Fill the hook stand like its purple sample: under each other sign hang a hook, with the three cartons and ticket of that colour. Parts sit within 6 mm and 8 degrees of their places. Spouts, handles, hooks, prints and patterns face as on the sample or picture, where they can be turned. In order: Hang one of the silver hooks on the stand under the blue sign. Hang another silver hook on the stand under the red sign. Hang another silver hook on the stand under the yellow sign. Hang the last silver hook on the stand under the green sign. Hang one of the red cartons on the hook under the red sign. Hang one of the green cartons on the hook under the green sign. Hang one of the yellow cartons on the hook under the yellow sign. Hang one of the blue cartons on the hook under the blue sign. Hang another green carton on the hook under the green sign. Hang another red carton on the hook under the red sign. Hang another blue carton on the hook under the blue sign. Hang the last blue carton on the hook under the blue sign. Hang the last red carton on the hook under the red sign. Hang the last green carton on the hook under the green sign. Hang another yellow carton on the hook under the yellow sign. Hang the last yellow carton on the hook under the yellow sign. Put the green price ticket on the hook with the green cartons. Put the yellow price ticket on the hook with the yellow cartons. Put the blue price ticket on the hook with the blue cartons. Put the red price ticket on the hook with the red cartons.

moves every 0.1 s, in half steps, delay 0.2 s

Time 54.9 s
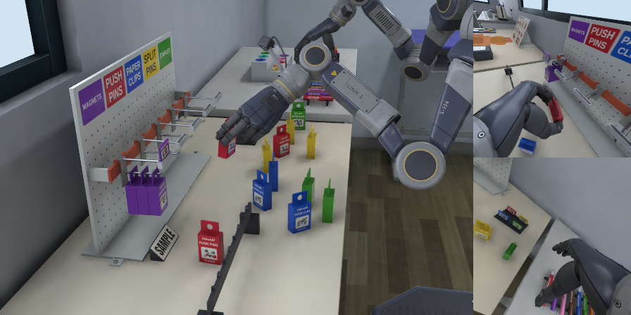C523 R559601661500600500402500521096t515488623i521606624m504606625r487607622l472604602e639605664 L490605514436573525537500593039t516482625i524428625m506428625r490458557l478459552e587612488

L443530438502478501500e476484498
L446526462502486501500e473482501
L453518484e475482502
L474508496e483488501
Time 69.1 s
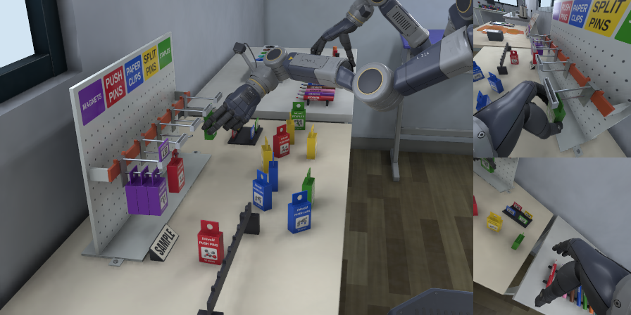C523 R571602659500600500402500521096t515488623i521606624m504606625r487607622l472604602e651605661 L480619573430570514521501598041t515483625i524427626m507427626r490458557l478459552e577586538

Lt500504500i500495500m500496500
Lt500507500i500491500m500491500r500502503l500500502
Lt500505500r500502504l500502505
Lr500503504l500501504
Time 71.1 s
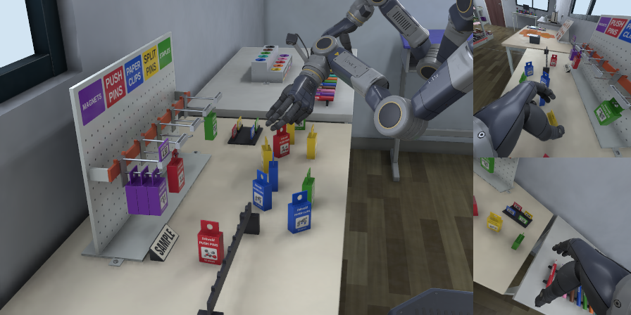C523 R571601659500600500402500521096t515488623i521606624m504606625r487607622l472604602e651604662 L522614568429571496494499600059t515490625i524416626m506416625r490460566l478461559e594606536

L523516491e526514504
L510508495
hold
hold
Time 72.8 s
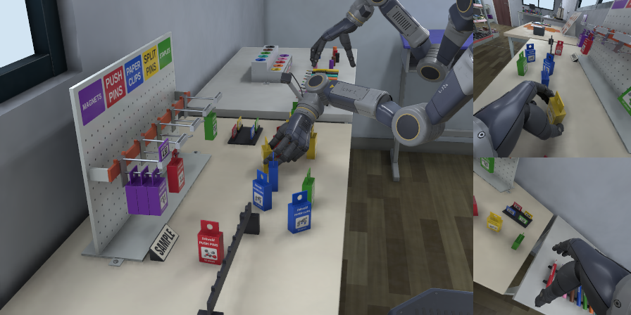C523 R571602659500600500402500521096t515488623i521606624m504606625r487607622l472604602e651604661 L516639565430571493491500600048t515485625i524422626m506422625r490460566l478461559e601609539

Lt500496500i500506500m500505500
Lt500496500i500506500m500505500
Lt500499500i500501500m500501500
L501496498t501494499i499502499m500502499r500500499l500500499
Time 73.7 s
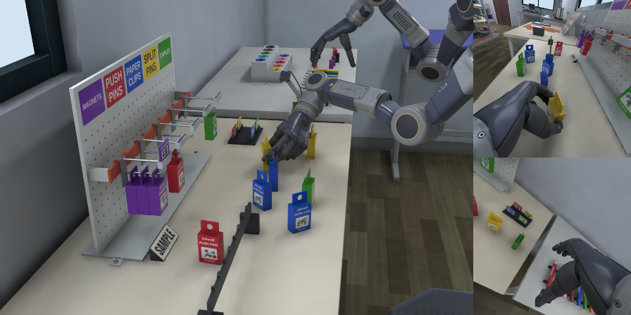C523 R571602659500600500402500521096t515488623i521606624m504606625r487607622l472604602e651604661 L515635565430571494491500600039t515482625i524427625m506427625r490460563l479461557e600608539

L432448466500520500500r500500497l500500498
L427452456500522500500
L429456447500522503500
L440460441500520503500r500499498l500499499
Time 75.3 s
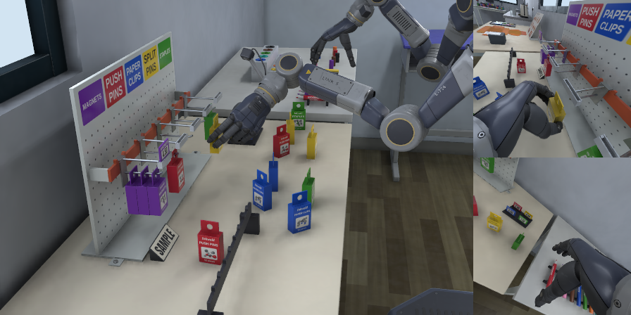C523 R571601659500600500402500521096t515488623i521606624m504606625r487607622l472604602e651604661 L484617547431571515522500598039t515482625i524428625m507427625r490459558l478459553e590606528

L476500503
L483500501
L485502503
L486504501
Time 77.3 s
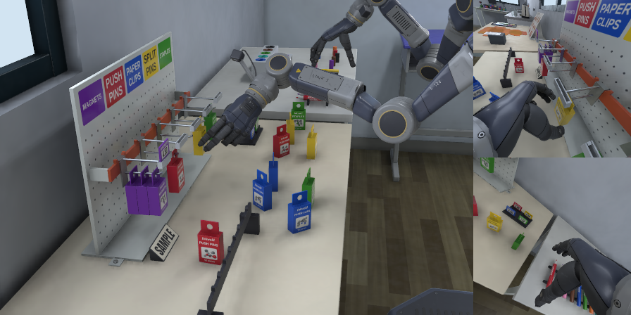C523 R571602659500600500402500521096t515488623i521606624m504606625r487607622l472604602e651604661 L485617547432572513518500598059t514491625i524417625m507416626r490460566l479461559e589605529

L608486479502492501500
L610490479502492501500
L609494477500490500500
L605498479500490500500
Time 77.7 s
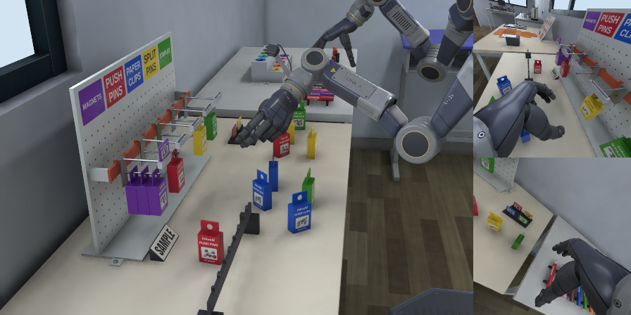C523 R571602659500600500402500521096t515488623i521606624m504606625r487607622l472604602e651604661 L508614543430571510513500599059t514491625i524417625m507416626r490460566l478461559e603615525

L595504478499492502500
L572514483
L547522488500496500500
L524516494
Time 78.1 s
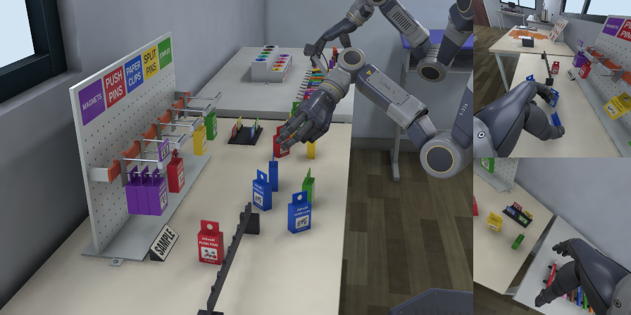C523 R571601659500600500402500521096t515488623i521606624m504606625r487607622l472604602e651604661 L527615539429570506508500600059t514491625i524417625m507416626r490460566l478461559e615621519

hold
hold
hold
L491520498
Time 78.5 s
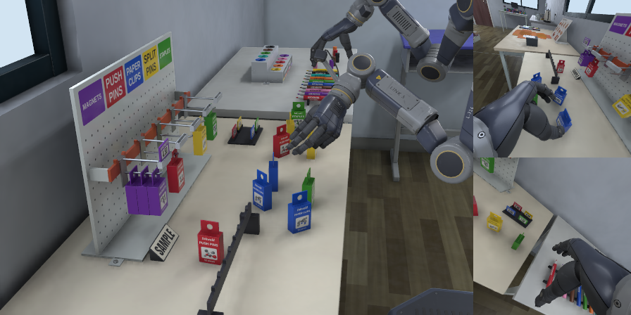C523 R571602659500600500402500521096t515488623i521606624m504606625r487607622l472604602e651604661 L530617538429571505507500600059t514491625i524417625m507416626r490460566l478461559e617622518

L480540499
L473554498
L470558498500502500500
L472558499
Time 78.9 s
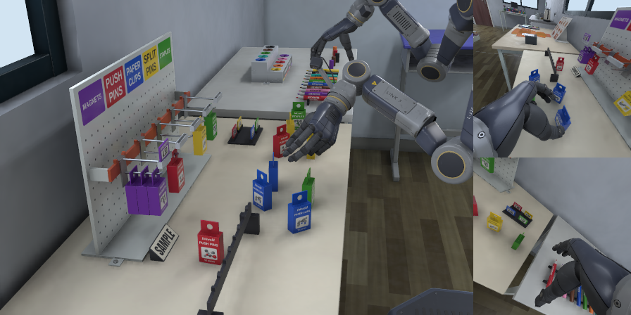C523 R571601659500600500402500521096t515488623i521606624m504606625r487607622l472604602e651604661 L526625539429571505507500600059t514491625i524417625m507416626r490460566l478461559e618622518

L473554501t501497500i499504500m500505500
L477544499t501496500i499505500
L483532499i500505500m500506500
L493516499t500496500i500505500m500506500
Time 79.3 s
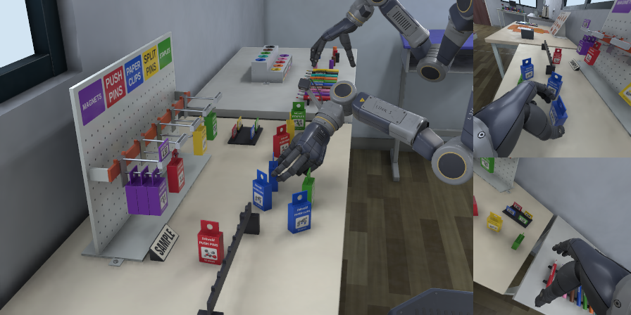C523 R571602659500600500402500521096t515488623i521606624m504606625r487607622l472604602e651604661 L520636539429571505508500600053t515489625i523420625m507420626r490460566l478461559e617622517

Lt500496500i500505500m500506500
Lt500496500i500505500m500506500
Lt500496500i500505500m500506500
L501500498t500495500i500505500m500503500
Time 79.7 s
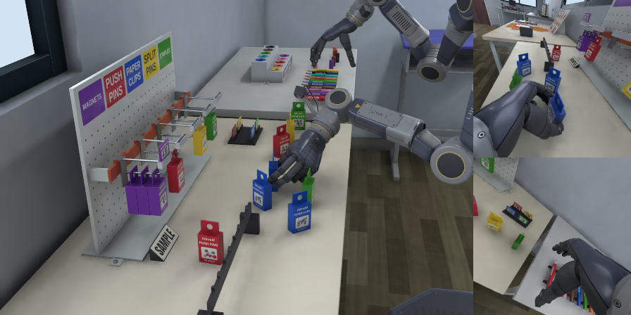C523 R571601659500600500402500521096t515488623i521606624m504606625r487607622l472604602e651604661 L519639539429571505508500600042t515484625i524426626m507427626r490460566l478461559e617622518

Lt500500499i500506500m500500499
L501498498t500496499i500501500m500503499
L501486498t500491499i500503499m499506498r500500498l500500498
L500472497r500500497l501500497
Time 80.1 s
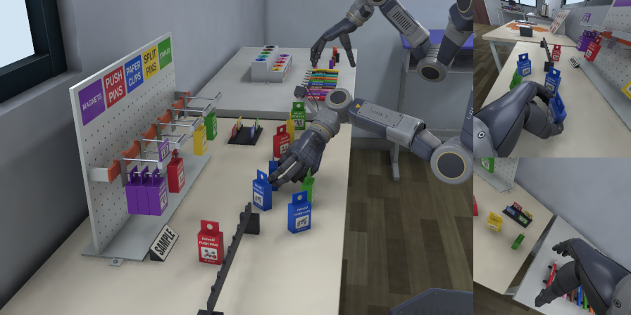C523 R571602659500600500402500521096t515488623i521606624m504606625r487607622l472604602e651604661 L519639539429571505508500600041t515485624i524430626m507429625r490460566l478461559e617622518

L494456495500502500500t501490499r500500497
L484444494500504500500i499504499m500505499r500500497l501499497
L464438490500506500500t500491499r500500497
L443438483500506500500l500499498
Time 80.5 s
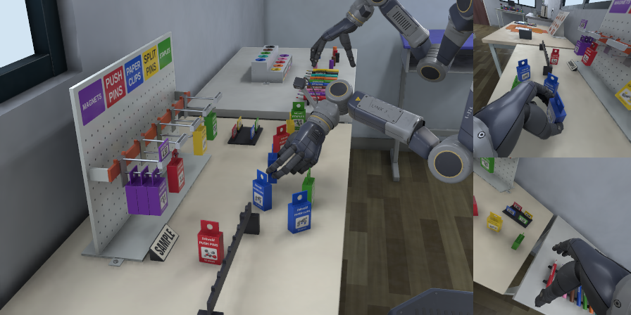C523 R571601659500600500402500521096t515488623i521606624m504606625r487607622l472604602e651604661 L517630539430571506509500600039t515483625i524429625m506430625r490460562l479461556e614621519

L429446476500506500500r500499497l500499498
L421456469500508500500e443476502
L419468462500508500500
L420476455502508501500
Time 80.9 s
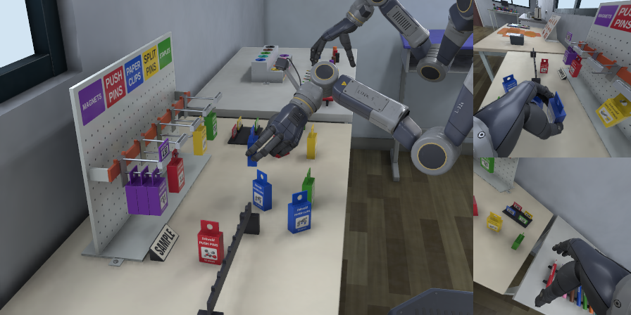C523 R571602659500600500402500521096t515488623i521606624m504606625r487607622l472604602e651605661 L502619534430571510514500599039t515484625i523429625m506430626r490459559l479459553e603616521

L428486452502508501500r500499499l500499499
L438496452499508502500
L448504469
L458506485502502501500
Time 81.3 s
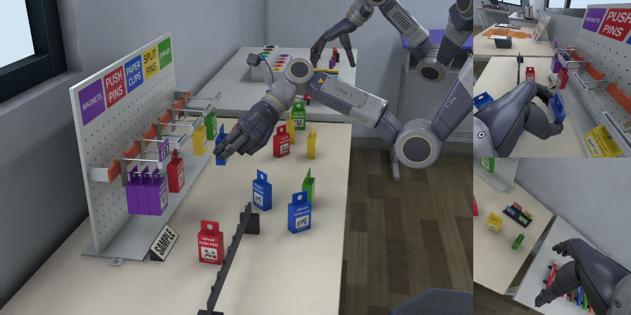C523 R571601659500600500402500521096t515488623i521606624m504606625r487607622l472604602e651605661 L486616525431571514520500598039t515484625i523429625m506430626r490458558l478458552e594612519

L477504496
hold
hold
hold
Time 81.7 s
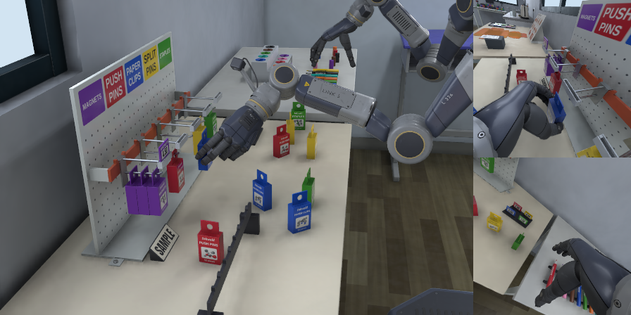C523 R571602659500600500402500521096t515488623i521606624m504606625r487607622l472604602e651605661 L480617523431571515521500598039t515484625i523429625m506430626r490458558l478458552e591609519

L486500498498500499500
L469500500495500496500
L469498502
L479500503
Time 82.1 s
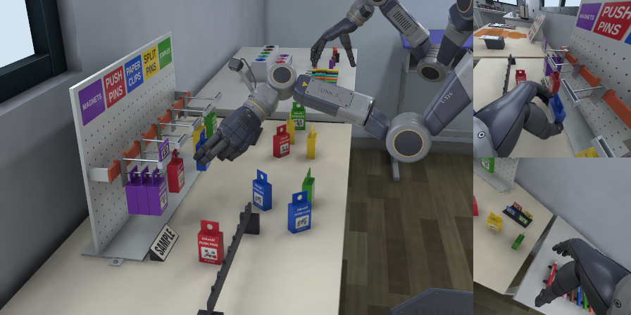C523 R571601658500600500402500521096t515488623i521606624m504606625r487607622l472604602e651605661 L476617523432572514521501598039t515484625i523429625m506430626r490458558l478458552e588607520

L485502503
L486502501
L487502502
L489502501t500494499i500502500m500504499
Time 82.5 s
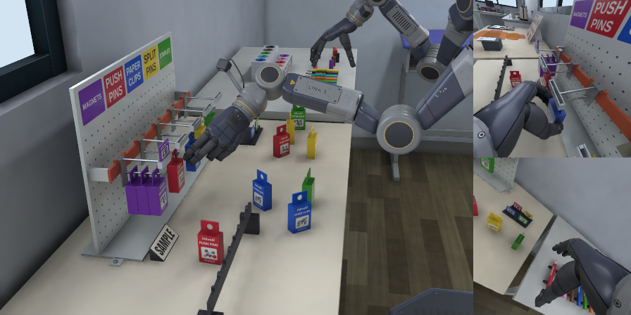C523 R571601659500600500402500521096t515488623i521606624m504606625r487607622l472604602e651605661 L472618524432572514521502598039t515484625i523429625m506430626r490458558l478458552e585604521

L494504500t500498500i500501500m500501500
Lt500501500i500499500m500499500
Lt500502500i500498500m500498500
Lt500503500i500497500m500497500
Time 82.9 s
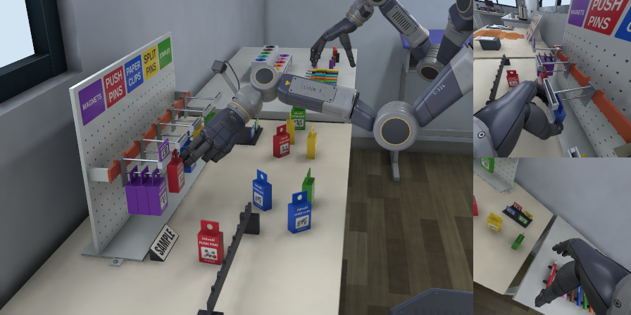C523 R571602659500600500402500521096t515488623i521606624m504606625r487607622l472604602e651605661 L470618525432572514521502598041t515485625i524429626m506429626r490458558l478458552e583602521

Lt500504500i500496500m500496500
Lt500507500i500490500m500488500r500500502l500501502
Lt500503500i500491500l501503503
Lm500494500r500501506l500501503
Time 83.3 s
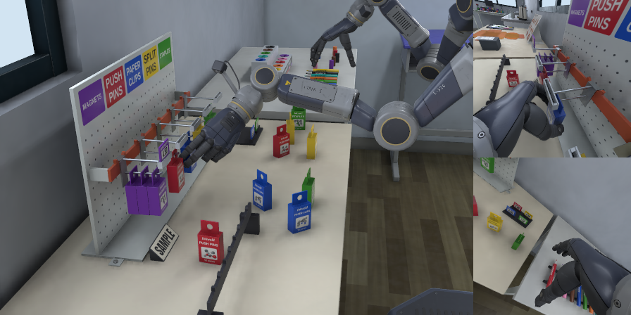C523 R571601659500600500402500521096t515488623i521606624m504606625r487607622l472604602e651605661 L470618525432572514521502598051t515489625i524423626m506423626r490458558l478459553e583602521

Ll500500502
Li500499500r500501505l500500502
L512498495m500500499r500500502
L535496490r500500502l500500502
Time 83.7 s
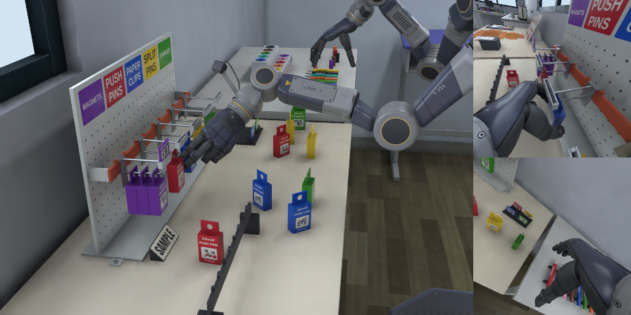C523 R571601659500600500402500521096t515488623i521606624m504606625r487607622l472604602e651605661 L470618525432572514521502598059t515490625i524417626m506416626r490460564l478460556e583602521

L560494488500502503500
L581490485502502504500l500500502
L597488483503502505500
L603488481502504507500
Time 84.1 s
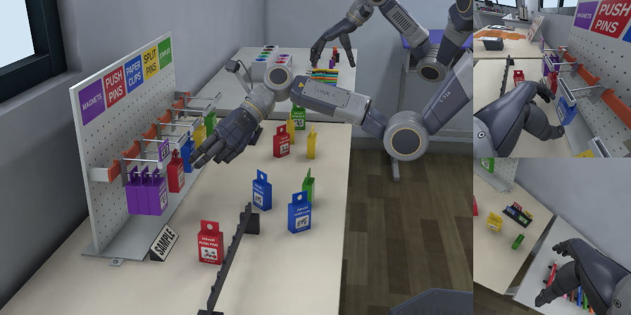C523 R571602659500600500402500521096t515488623i521606624m504606625r487607622l472604602e651605661 L482617523431571515522502597059t515490625i524416626m506416625r490460566l478460558e593611519

L608492482502504507500
L608492482503504505500l501501501
L606494483503504505500
L608496482502502507500
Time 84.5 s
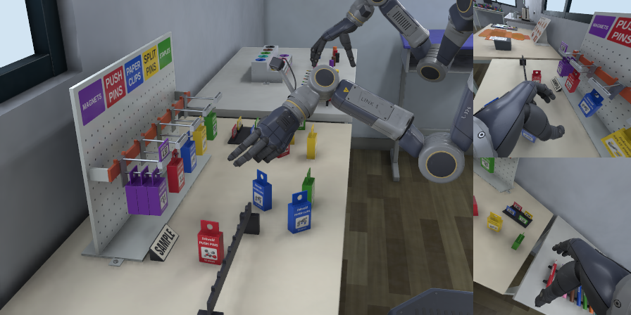C523 R571601659500600500402500521096t515488623i521606624m504606625r487607622l472604602e651605661 L504615519428567518525501597059t515490625i524416626m506416625r490460566l478461559e612621514

L608496482502502507500
L608498482502504507500
L606502483503504505500
L601506484503504505500
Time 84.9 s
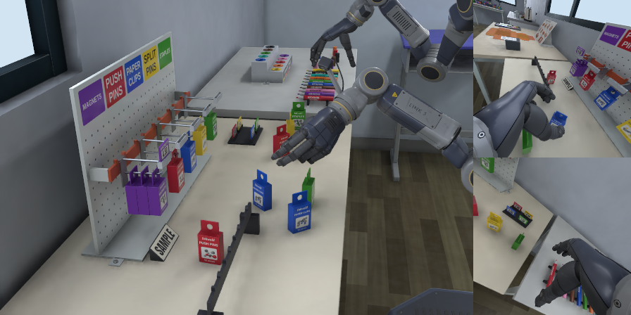C523 R571601659500600500402500521096t515488623i521606624m504606625r487607622l472604602e651604661 L528614515425563520527501596059t515490625i524416626m506416625r490460566l479461560e635625507

L584510485
L562518490500502503500
L538520496
L517512499
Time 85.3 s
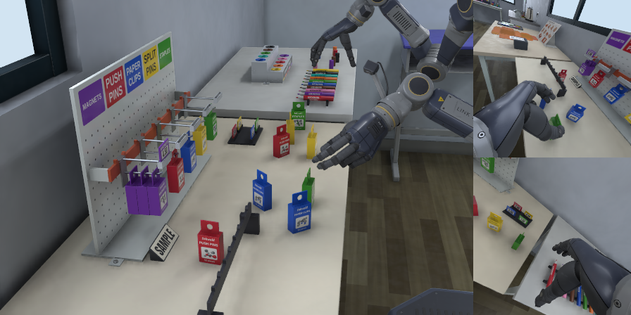C523 R571601658500600500402500521096t515488623i521606624m504606625r487607622l472604602e651604662 L546616512424561523529500596059t515490625i524416626m506416625r490460566l479461560e657622500

L504502498
hold
hold
L492520501
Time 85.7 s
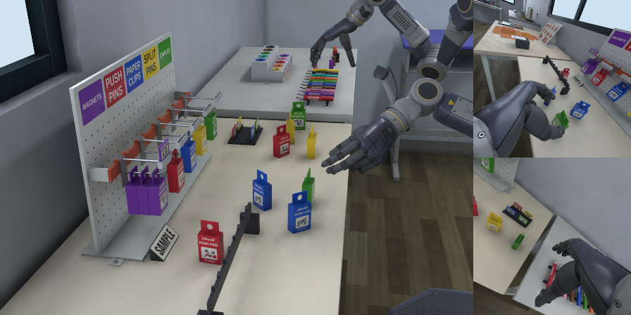C523 R571602659500600500402500521096t515488623i521606624m504606625r487607622l472604602e651604662 L548617512424560523529501596059t515490625i524416626m506416625r490460566l479461560e660620499

L480540504
L474550506
L471552507
L474554506
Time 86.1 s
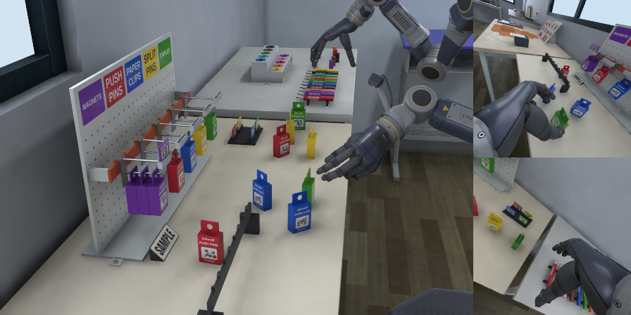C523 R571601659500600500402500521096t515488623i521606624m504606625r487607622l472604602e651604661 L544624513424561523529500596059t515490625i524416626m506416625r490460566l479461560e659621500

L475550508502500501500t500496500i500504500m500504500
L479542506i500505500m500505500
L485530503t500496500m500505500
L492516501t500496500i500505500m500505500
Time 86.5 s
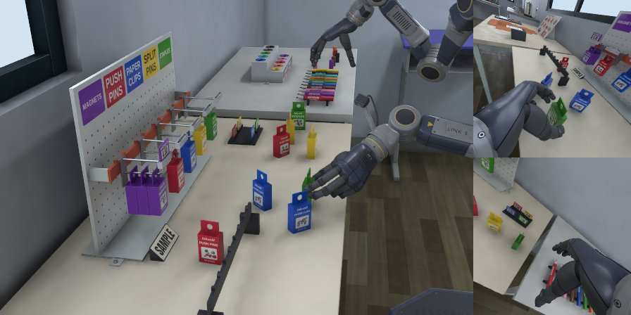C523 R571601659500600500402500521096t515488623i521606624m504606625r487607622l472604602e651604661 L538635515423560523529500596053t515488625i524420626m506420625r490460566l479461560e656622501

Lt500496500i500505500m500505500
Lt500496500i500505500m500505500
Lt500496500i500506500m500505500
Lt500495500i500506500m500505500
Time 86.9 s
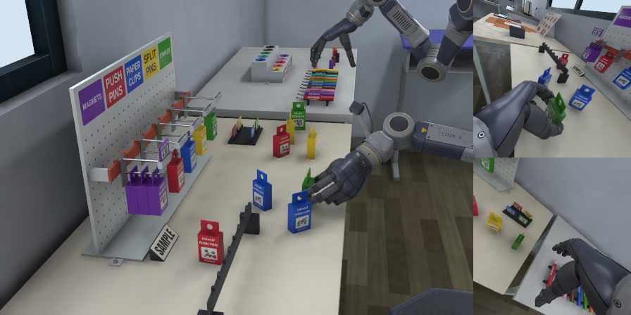C523 R571601659500600500402500521096t515488623i521606624m504606625r487607622l472604602e651604661 L537637515423560523529500596043t515483625i524426626m506426625r490460566l479461560e655622501

Lt500499500i500501500m500500501
L501498498t500494499i500502499m500501499r500500499l500499499
L501488498t501491499i500503499m500502499r500500497l500500497
L497474500
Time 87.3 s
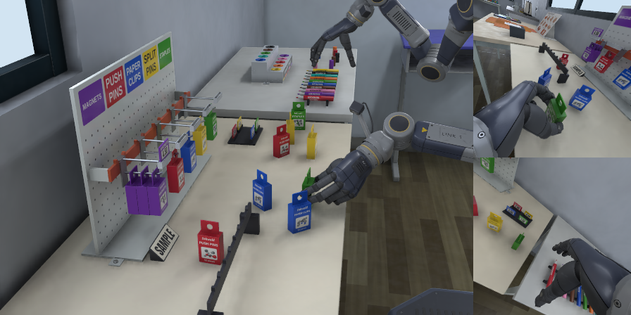C523 R571601659500600500402500521096t515488623i521606624m504606625r487607622l472604602e651604661 L537637515424560523529500596041t515483625i524427626m506427626r490460566l479461560e655622501

L484462513t501492499i499505499m500505499r500500497l501500497
L470458529500498500500r500500497
L453458546l501499498
L441464560500498500500m500504499r500500497l500500498
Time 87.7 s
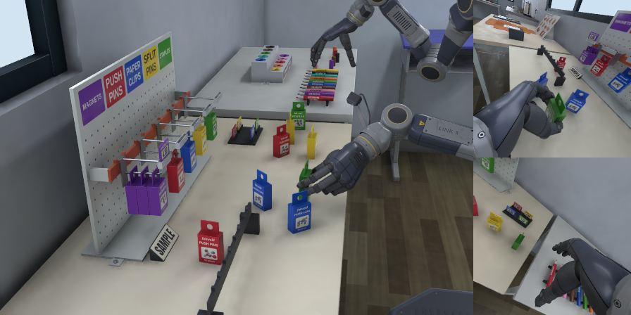C523 R571601658500600500402500521096t515488623i521606624m504606625r487607622l472604602e651604661 L533630518423560523528500596039t515482625i524428625m506428625r490460562l479461556e649624503

L437468567500496500500
L437470570r499499497l500499498
L439472574500498500500
L441474576500498500500
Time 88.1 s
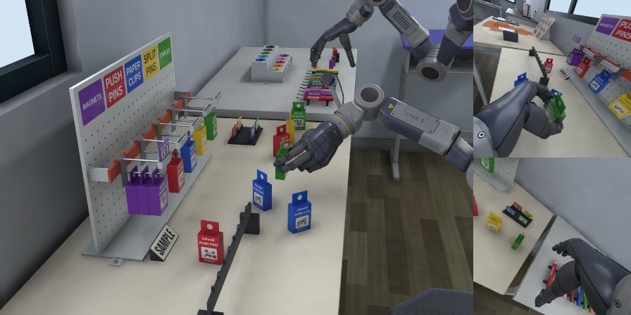C523 R571602659500600500402500521096t515488623i521606624m504606625r487607622l472604602e651604661 L519623533423560521526500596039t515482625i523428625m507428625r490460559l479460554e627625510

L445476577500496500500
L447478578r500499499l500499499
L447478581502498501500
L450480581502498501500
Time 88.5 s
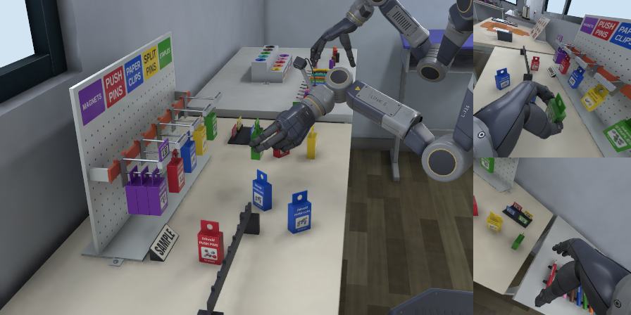C523 R571602659500600500402500521096t515488623i521606624m504606625r487607622l472604602e651605661 L507618550423560519524501597039t515482625i523428625m507428625r490459558l479459552e608619521

L455484577500498500500
L458488567501498498500
L461496548
L464502530
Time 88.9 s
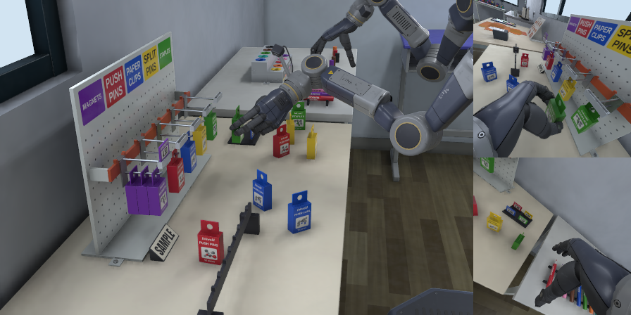C523 R571602659500600500402500521096t515488623i521606624m504606625r487607622l472604602e651605661 L496615567422560517522500598039t515482625i523428625m507428625r490458557l478458552e595608533

L480502512500500500500
L494498500
hold
hold
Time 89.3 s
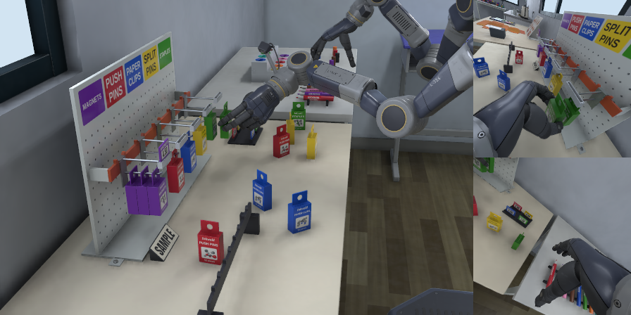C523 R571602659500600500402500521096t515488623i521606624m504606625r487607622l472604602e651605661 L490615571422560517521500598039t515482625i523428625m507428625r490458557l478458552e591603537

L484498500
L469498502500500497500
L469498502
L480500502
L484502500500502500500
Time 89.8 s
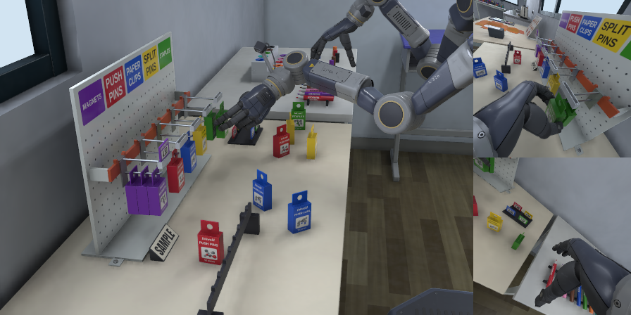C523 R571602659500600500402500521096t515488623i521606624m504606625r487607622l472604602e651605661 L486615572423561517521500598039t515482625i523428625m507428625r490458557l478458552e588599539

L484502500
L486504501
L487502502t500494499i500503500m500503499
L494502500t500498500i500501500m500501500
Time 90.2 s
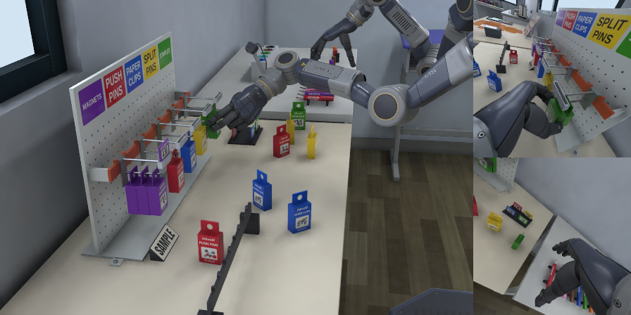C523 R571601659500600500402500521096t515488623i521606624m504606625r487607622l472604602e651605661 L482616573423562517522500598039t515482625i523428625m507428625r490458557l478458552e586596540

Lt500501500i500499500m500499500
L503500497t500502500i500498500m500498500
Lt500503500i500496500m500496500
Lt500504500i500496500m500496500
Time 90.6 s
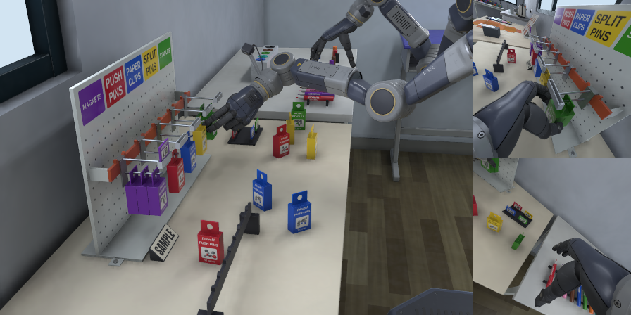C523 R571602659500600500402500521096t515488623i521606624m504606625r487607622l472604602e651605661 L481617573423562517522500598042t515484625i524427625m507427625r490458557l478458552e585595541

Lt500506500i500491500m500491500r500501504l500500502
Ll501502505
Ll500501504
Lr500500502l500500503
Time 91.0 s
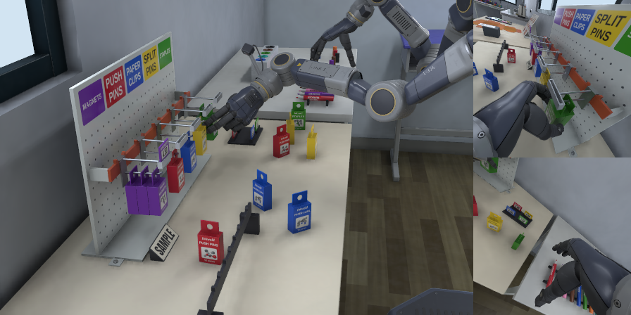C523 R571602659500600500402500521096t515488623i521606624m504606625r487607622l472604602e651605661 L481617573423562517522500598054t515489625i524420626m507419625r490459559l478459553e585595541

Lr500500502l500500502
L514498496500504500500r500500502
L536494494498510499500r500500502
L562490495498516496500r500500502l500500501
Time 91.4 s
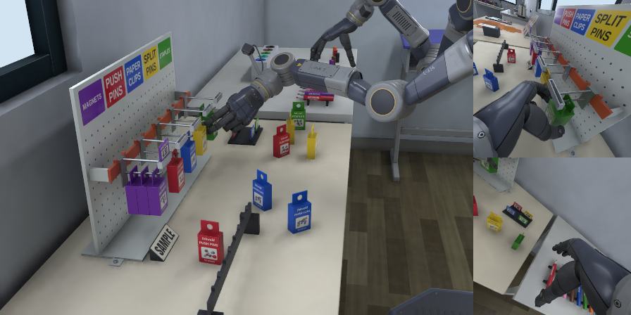C523 R571602659500600500402500521096t515488623i521606624m504606625r487607622l472604602e651605661 L481617573423562518523500597059t515491625i524417626m507417625r490459563l478460557e586596540

L582486499498526496500r500500502e547564454
L594486504497532495500
L601488508497536495500r500501501l501501501
L603490509497538495500
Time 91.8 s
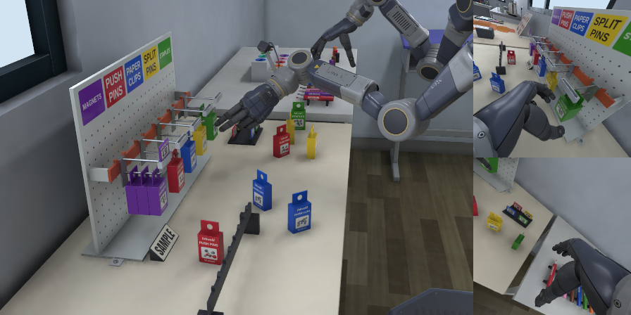C523 R571601659500600500402500521096t515488623i521606624m504606625r487607622l472604602e651604661 L495615573428564528537501593059t515491625i524417626m507417625r490459565l478460558e596610531

L604494507495538493500
L603500506495536493500
L597504507497534495500
L580510508498528496500
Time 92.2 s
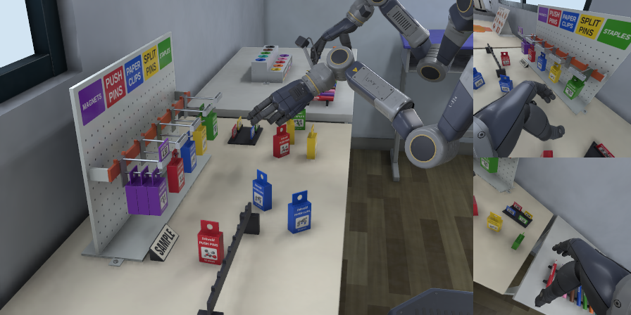C523 R571602659500600500402500521096t515488623i521606624m504606625r487607622l472604602e651604661 L518613576442568544561501579059t515491625i524417626m507417625r490460566l479461559e610619522

L557520510498520496500
L535520509500510497500
hold
hold
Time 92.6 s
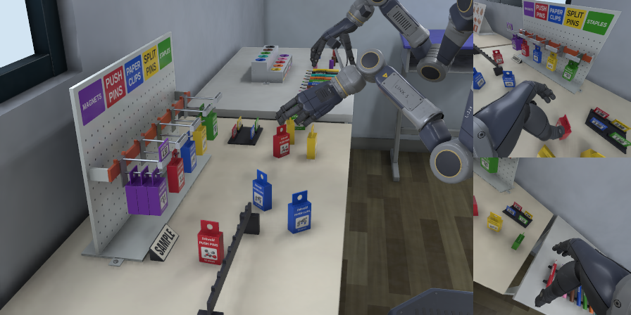C523 R571601659500600500402500521096t515488623i521606624m504606625r487607622l472604602e651604661 L534617578453571552574500567059t515491625i524417626m507417625r490460566l479461559e619623516

hold
hold
L495516506
L485536514
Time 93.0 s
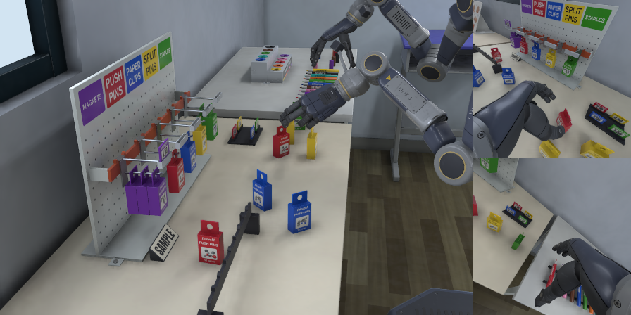C523 R571602659500600500402500521096t515488623i521606624m504606625r487607622l472604602e651604661 L534617579453571553575500567059t515491625i524417626m507417625r490460566l479461559e619623516

L482546518500502500500
L480550520
L480550520
L483546520t500497500i500504500m500504500
